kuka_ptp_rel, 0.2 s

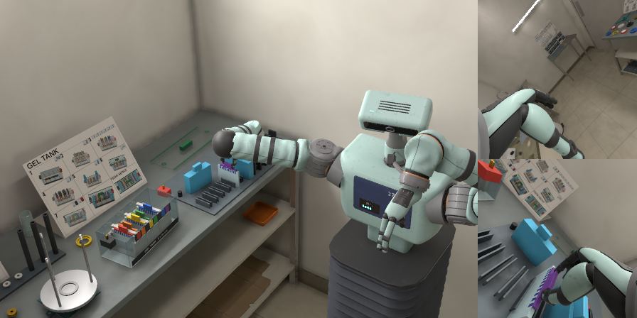R joints 91 72 124 116 -24 -78 -76, -8 -690 968, 0 -9 -100, 4 -100 9, 21, tips 13 16 105, 12 62 106, 6 36 62. L joints 136 73 -81 96 138 -112 90, 454 188 1352, 0 0 -100, -100 0 0, 81, tips 13 10 103, 18 -89 104, 3 -90 105. Torso joints 264. Base. Camera 1420 576 2203, -64 -55 -54, -62 78 -4

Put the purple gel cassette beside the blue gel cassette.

R: PTP_REL {A1 0.01, A2 -0.04, A3 0.00, A4 -0.03, A5 -0.03, A6 0.05, A7 0.04}
R: GRIP(5.1)
R: SET_thumb({thumb_x 0.5, thumb_y 5.4, thumb_z -0.9})
R: SET_index({index_x 1.4, index_y -5.3, index_z -0.8})
R: SET_middle({middle_x 0.0, middle_y -0.2, middle_z -1.7})
